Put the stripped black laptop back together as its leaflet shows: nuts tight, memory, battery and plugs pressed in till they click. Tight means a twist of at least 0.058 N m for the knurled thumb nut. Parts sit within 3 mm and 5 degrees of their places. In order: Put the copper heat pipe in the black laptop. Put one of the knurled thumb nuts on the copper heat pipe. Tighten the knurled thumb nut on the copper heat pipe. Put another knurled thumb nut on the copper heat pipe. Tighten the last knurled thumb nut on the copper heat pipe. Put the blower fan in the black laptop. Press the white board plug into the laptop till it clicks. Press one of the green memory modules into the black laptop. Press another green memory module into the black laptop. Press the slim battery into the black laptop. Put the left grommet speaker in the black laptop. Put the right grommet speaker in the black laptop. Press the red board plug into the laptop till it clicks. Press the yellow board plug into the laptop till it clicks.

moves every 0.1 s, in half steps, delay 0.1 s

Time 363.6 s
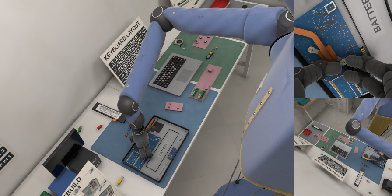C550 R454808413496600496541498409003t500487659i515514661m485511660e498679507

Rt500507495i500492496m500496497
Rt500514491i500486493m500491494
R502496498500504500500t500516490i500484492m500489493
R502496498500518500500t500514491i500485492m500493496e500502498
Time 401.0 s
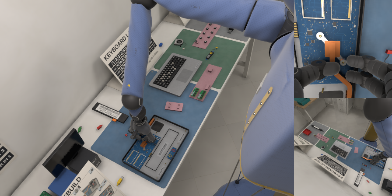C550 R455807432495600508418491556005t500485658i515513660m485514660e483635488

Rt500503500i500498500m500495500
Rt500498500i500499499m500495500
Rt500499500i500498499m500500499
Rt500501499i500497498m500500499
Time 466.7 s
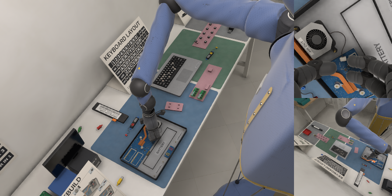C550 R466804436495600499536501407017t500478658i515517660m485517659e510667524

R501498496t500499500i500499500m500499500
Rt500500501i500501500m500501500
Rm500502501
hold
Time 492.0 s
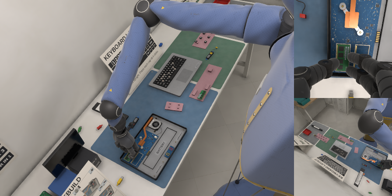C550 R437799409500600500583500444014t500481677i515518678m485517678e483657489

hold
R502482498
R502466502500502500500
R509458523500514500500e513472526
R516460552500530500500
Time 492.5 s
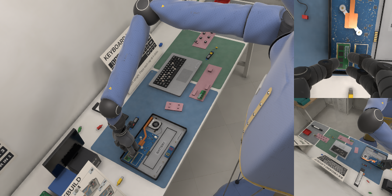C550 R438795410500600500582500442014t500481677i515518678m485517678e485653493

R526472583500548500500
R536490603500562500500
R544498610500568498500e572514596
R548498609500570498500
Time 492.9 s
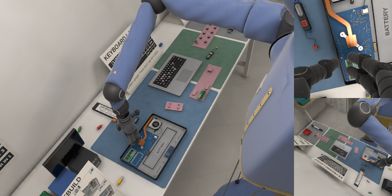C550 R443790426499600500558500419014t500481677i515518678m485517678e494652507

R555498603500572500500e580512588
R562498600500574500500e586510585
R570498596500576498500e591512582
R575498591500576498500e599516581
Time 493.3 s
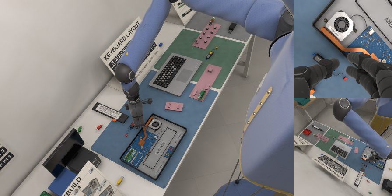C550 R454790450499600500506500400014t500481677i515518678m485517678e512654528

R580498588500578500500e604516576
R587498583500580500500e605510567
R592500576500578498500
R597498569500578498500
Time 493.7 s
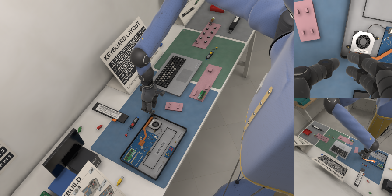C550 R472790471499600500448499414014t500481677i515518678m485517678e535656545

R602498562500578498500
R604498555500576498500e617508545
R610498550500576498500e620500540
R612498543500576500500
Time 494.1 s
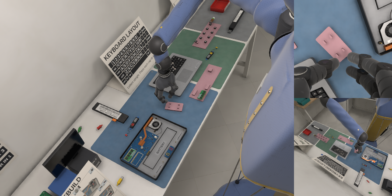C550 R498790487500600500406500465014t500481677i515518678m485517678e568658559

R615498535500574500500
R618500528500572498500
R616500520500568498500e621502513
R611502515500562498500e615500506
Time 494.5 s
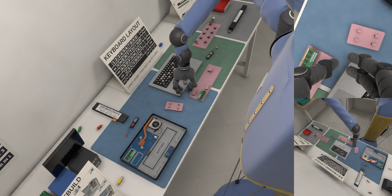C550 R523790495499600500402499521014t500481677i515518678m485517678e596660564

R589514509500550498500e596506504
R564526504500534500500e567508499
R533530502500518500500e532512496
R510528498
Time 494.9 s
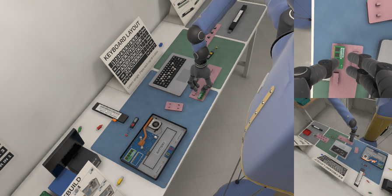C550 R541795497499600500415500552014t500481677i515518678m485517678e610661565

R500516498
hold
hold
hold
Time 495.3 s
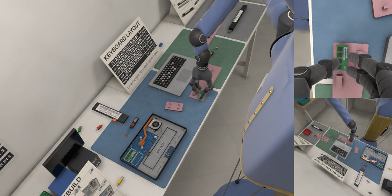C550 R541798497500600500415500553014t500481677i515518678m485517678e610662565

R506512499
R506528499
R504528497
R502518498
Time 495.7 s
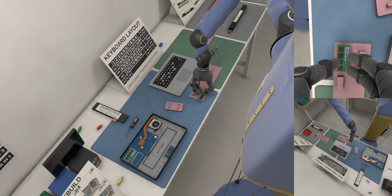C550 R542801497500600500415500553014t500481677i515518678m485517678e610664565

R502508498
hold
hold
Rt500505500i500494500m500495500
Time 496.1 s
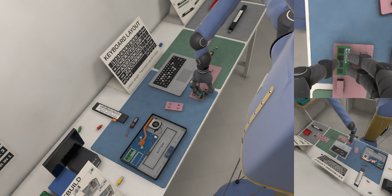C550 R542804497500600500415500553014t500481677i515518678m485517678e609665564

hold
Rt500505500
Rt500505500i500493499m500499500
Rt500502499i500497499m500498499
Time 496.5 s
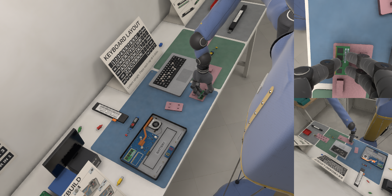C550 R542804497499600500415500553007t500485677i515515679m485515679e609665564

Rt500504498i500495498m500495498
Rt500507496i500492496m500493497
Rt500508496m500493497
R502496498
R502486498
R502476498
R501468496
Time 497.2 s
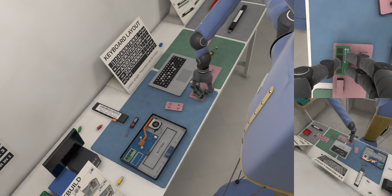C550 R542802497499600500415500553007t500484677i515514679m485514678e611664564

R501472496
R502484498
hold
R500498498
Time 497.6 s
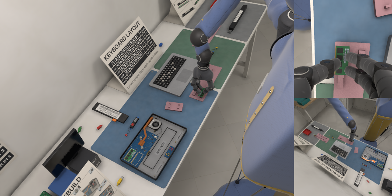C550 R542798497499600500415500553007t500484677i515514679m485514678e612663565

hold
R500488498502498498500
R499472496
R482462493500490500500e496482503
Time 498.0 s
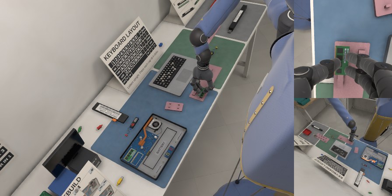C550 R542797497500600500415500552007t500484677i515514679m485514678e611663565

R455464490500476500500e464482503
R422472487502458500500e423490501
R395486482502444500500e393496496
R383494474500434500500e382498488
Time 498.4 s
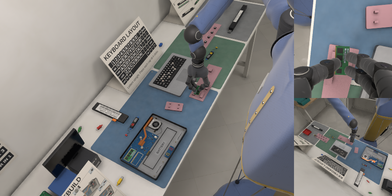C550 R532790496500600500407500536007t500484677i515514678m485514678e601660565

R383496466500430500500e378500481
R386496457502428500500e375498477
R390496450502426502500e378500469
R393496443500424502500e383494464
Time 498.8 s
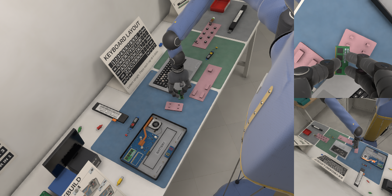C550 R503790488501600500403501477007t500484677i515514678m485514678e565659558

R396496437500422502500
R400496428500420502500
R405496421500418502500
R412496413500418502500e390496438
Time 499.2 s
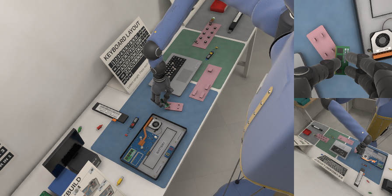C550 R480790473500600500434500425007t500484677i515514678m485514678e539658547

R421496407502420502500e391490432
R428496400500420502500e398492428
R435496395500420502500e404490425
R444496391500422502500e409494420
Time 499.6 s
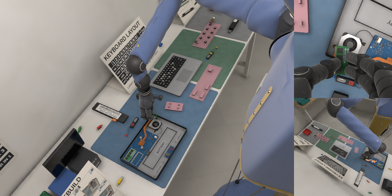C550 R462790452500600500490500400007t500484677i515514678m485514678e514655529

R450496388500424500500
R457498386500426500500
R465498383500428502500e423494409
R473500381500432502500
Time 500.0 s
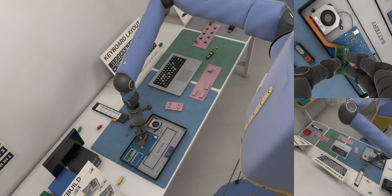C550 R453790431501600500541499409007t500484677i515514678m485514678e500655514

R479502382500436500500
R485514401498448500500e450506420
R493538432498466502500e466522439
R495546466500482502500e484530469
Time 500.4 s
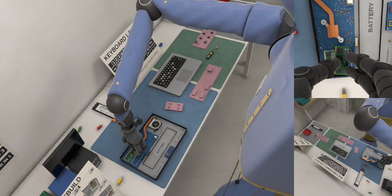C550 R447793405501600500580499440007t500484677i515514678m485514678e484655490

R500540488e496530491
R504526497e503522504
R500506500
hold
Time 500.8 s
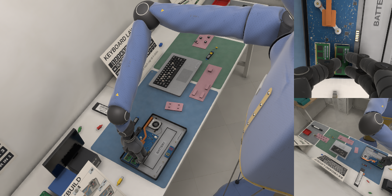C550 R447801402501600500583499444007t500484677i515514678m485514678e483659488

hold
R502498498
R502500500
R500504500
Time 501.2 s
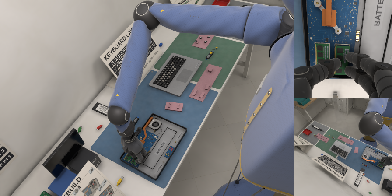C550 R447801402500600500583500444007t500484677i515514678m485514678e483660488

R500508498
R502508498
R502506498
R502502498
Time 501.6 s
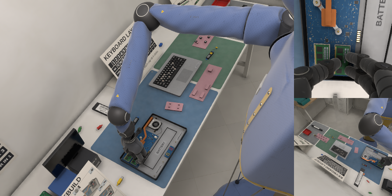C550 R447803402500600500583500444007t500484677i515514678m485514678e483661488

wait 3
Rt500508497i500493498m500494498
Rt500504499i500497499m500498499
Rt500499500i500501500m500501500
Rt500497500i500503500m500503500
hold
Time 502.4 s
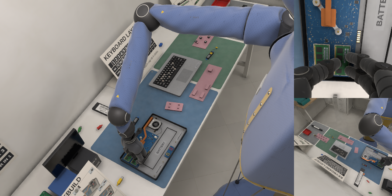C550 R447803402500600500583500444008t500484677i515514678m485515678e483661488

Rt500497500i500504500
Rt500496500
Rt500496501
R502496498
R500488498i500500501
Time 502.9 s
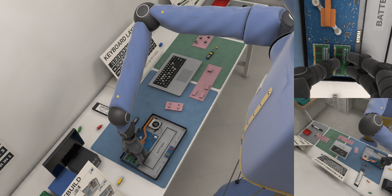C550 R447803402500600500583500444012t500482676i515518678m485517678e483661488

R500486498i500499500
Rt500501500
hold
hold
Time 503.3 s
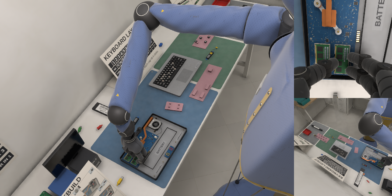C550 R447802402500600500583500444014t500481677i515517678m485517678e483660488

Rt500505500i500495500m500495500
Rt500505500
Rt500505500i500495500m500495500
Rt500505500i500495500m500495500
Rt500505500i500495500m500495500
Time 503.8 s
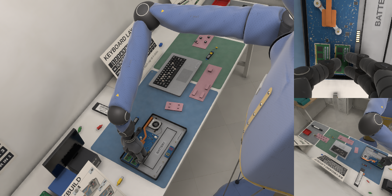C550 R447802402500600500583500444005t500485677i515513678m485513678e483660488

Rt500505500i500495500m500495500
R500500498t500504499i500497499m500497499
R498504498t500509496i500493497m500494497
R498506498t500513494i500490496m500490496
